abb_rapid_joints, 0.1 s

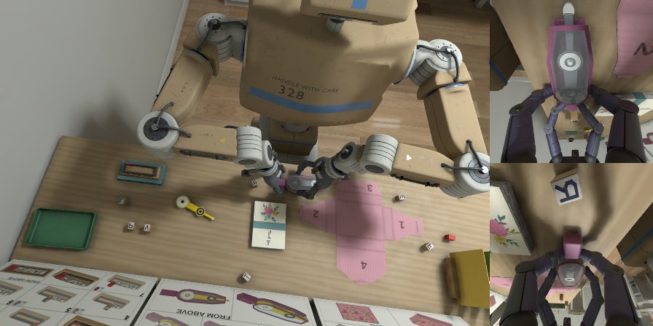R joints 86 23 -90 121 -67 -8 0, 291 -44 821, -3 41 -91, -100 -9 0, 18, tips 0 -17 144, 0 18 145. L joints 86 17 -91 123 -67 -15 16, 286 15 825, 4 -42 -91, 100 9 0, 49, tips 0 33 145, 0 -33 146. Torso joints 422. Base. Camera 597 -161 1693, -38 -1 -92, -11 99 4
T_ROB_R: MoveAbsJ [85.8,22.7,-90.3,120.8,-66.5,-7.8,-0.1], vmax, fine, tool0;
T_ROB_R: g_MoveTo 18.5;
T_ROB_R: Set_thumb [0.0,-16.7,144.2];
T_ROB_R: Set_index [0.0,18.4,145.0];
T_ROB_L: MoveAbsJ [86.1,16.9,-90.6,122.5,-67.2,-14.8,16.5], vmax, fine, tool0;
T_ROB_L: g_MoveTo 49.4;
T_ROB_L: Set_thumb [0.0,33.0,145.0];
T_ROB_L: Set_index [0.0,-33.0,146.0];
Set_torso [422.3];
Set_base [0.0,0.0,0.0];

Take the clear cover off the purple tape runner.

T_ROB_R: MoveAbsJ [84.8,22.5,-91.0,119.9,-66.2,-8.7,-1.1], vmax, fine, tool0;
T_ROB_R: g_MoveTo 3.5;
T_ROB_R: Set_thumb [0.0,17.4,123.8];
T_ROB_R: Set_index [0.0,-28.9,112.6];
T_ROB_L: MoveAbsJ [87.2,16.9,-89.7,123.1,-67.8,-13.7,17.6], vmax, fine, tool0;
T_ROB_L: g_MoveTo 34.3;
T_ROB_L: Set_thumb [0.0,1.3,134.0];
T_ROB_L: Set_index [0.0,12.6,126.3];
